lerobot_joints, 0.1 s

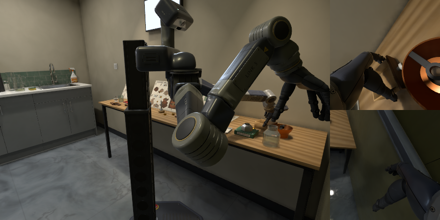R joints 86 79 -43 112 83 -102 17, 382 -385 319, 0 0 -100, 100 0 0, 96, tips 15 -12 123, 21 106 124, 4 106 125, -13 107 122, -28 104 102. L joints -12 70 63 26 -86 -55 29, 720 298 41, -12 17 -98, -83 -56 0, 96, tips 15 12 123, 24 -105 124, 6 -106 125, -10 -40 66, -21 -39 60. Torso joints 541. Base. Camera 19 -857 473, -1 96 -27, 100 0 -3
{"right_j1.pos": 86.2, "right_j2.pos": 78.9, "right_j3.pos": -43.4, "right_j4.pos": 112.1, "right_j5.pos": 82.9, "right_j6.pos": -102.2, "right_j7.pos": 16.7, "right_grip.pos": 100, "right_thumb_x.pos": 15.0, "right_thumb_y.pos": -12.0, "right_thumb_z.pos": 123.1, "right_index_x.pos": 21.1, "right_index_y.pos": 105.6, "right_index_z.pos": 124.2, "right_middle_x.pos": 3.9, "right_middle_y.pos": 106.3, "right_middle_z.pos": 125.3, "right_ring_x.pos": -12.5, "right_ring_y.pos": 106.7, "right_ring_z.pos": 121.6, "right_little_x.pos": -28.1, "right_little_y.pos": 104.4, "right_little_z.pos": 102.2, "left_j1.pos": -11.7, "left_j2.pos": 70.5, "left_j3.pos": 63.4, "left_j4.pos": 25.8, "left_j5.pos": -86.4, "left_j6.pos": -54.8, "left_j7.pos": 29.5, "left_grip.pos": 100, "left_thumb_x.pos": 15.1, "left_thumb_y.pos": 12.3, "left_thumb_z.pos": 123.0, "left_index_x.pos": 24.0, "left_index_y.pos": -105.4, "left_index_z.pos": 124.3, "left_middle_x.pos": 6.0, "left_middle_y.pos": -106.2, "left_middle_z.pos": 125.3, "left_ring_x.pos": -10.0, "left_ring_y.pos": -40.2, "left_ring_z.pos": 65.7, "left_little_x.pos": -21.2, "left_little_y.pos": -39.0, "left_little_z.pos": 60.1, "t1.pos": 540.8, "forward.pos": 0.0, "left.pos": 0.0, "turn_left.pos": 0.0}

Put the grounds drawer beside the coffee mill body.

{"right_j1.pos": 86.2, "right_j2.pos": 78.9, "right_j3.pos": -43.4, "right_j4.pos": 112.1, "right_j5.pos": 82.9, "right_j6.pos": -102.2, "right_j7.pos": 16.7, "right_grip.pos": 100, "right_thumb_x.pos": 14.9, "right_thumb_y.pos": -12.0, "right_thumb_z.pos": 123.1, "right_index_x.pos": 21.1, "right_index_y.pos": 105.6, "right_index_z.pos": 124.3, "right_middle_x.pos": 3.9, "right_middle_y.pos": 106.3, "right_middle_z.pos": 125.3, "right_ring_x.pos": -12.6, "right_ring_y.pos": 106.7, "right_ring_z.pos": 121.6, "right_little_x.pos": -28.2, "right_little_y.pos": 104.3, "right_little_z.pos": 102.2, "left_j1.pos": -11.8, "left_j2.pos": 70.3, "left_j3.pos": 63.4, "left_j4.pos": 26.1, "left_j5.pos": -86.3, "left_j6.pos": -54.7, "left_j7.pos": 29.4, "left_grip.pos": 100, "left_thumb_x.pos": 15.0, "left_thumb_y.pos": 8.3, "left_thumb_z.pos": 124.0, "left_index_x.pos": 24.0, "left_index_y.pos": -98.4, "left_index_z.pos": 125.3, "left_middle_x.pos": 6.0, "left_middle_y.pos": -102.2, "left_middle_z.pos": 125.3, "left_ring_x.pos": -10.0, "left_ring_y.pos": -40.1, "left_ring_z.pos": 66.5, "left_little_x.pos": -20.9, "left_little_y.pos": -38.8, "left_little_z.pos": 60.1, "t1.pos": 540.8, "forward.pos": 0.0, "left.pos": -0.1, "turn_left.pos": 0.0}
